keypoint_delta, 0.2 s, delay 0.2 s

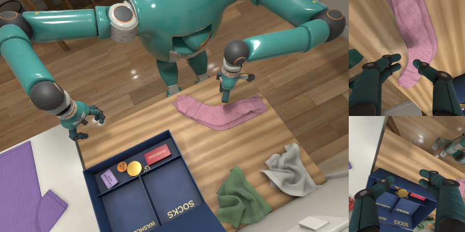R -349 662 244, 0 100 1, 57 -1 82, 52, tips 0 -35 145, 12 34 147, -12 34 147. L 123 750 396, -3 100 -5, -15 -5 -99, 25, tips 0 22 145, 12 -20 146, -12 -20 146. Base. Camera 852, -9 92 38, 100 9 0

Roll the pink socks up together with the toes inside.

R500500500t500500500i500500500m500500500 L460500500520503504496499514t500500500i500499500m500499500
